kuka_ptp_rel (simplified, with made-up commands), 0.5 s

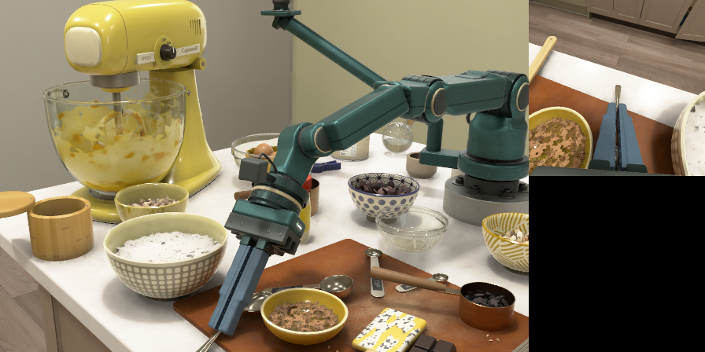R joints 20 79 25 18 34 154, 538 -196 782, 69 -7 -72, -10 -100 0, 3. Camera 1026 115 1141, -84 -45 -31, -47 88 0

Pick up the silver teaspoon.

PTP_REL {A1 -0.07, A2 -11.53, A3 14.99, A4 13.16, A5 -8.81, A6 -13.37}
GRIP(0.0)
